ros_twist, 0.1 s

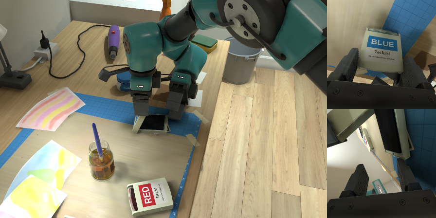R 592 -158 801, 0 92 -40, -1 -40 -92, 56. L 671 -121 845, 1 0 -100, 25 -97 0, 81. Camera 386 549 1434, 24 -72 -65, -95 -32 1

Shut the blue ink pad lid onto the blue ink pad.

right_twist: {linear: {x: 0.008, y: -0.175, z: 0.100}, angular: {x: 0.00, y: 0.00, z: 0.00}}
right_gripper: {position: 0.056}
left_twist: {linear: {x: -0.057, y: -0.014, z: -0.033}, angular: {x: 0.00, y: 0.00, z: 0.00}}
left_gripper: {position: 0.079}
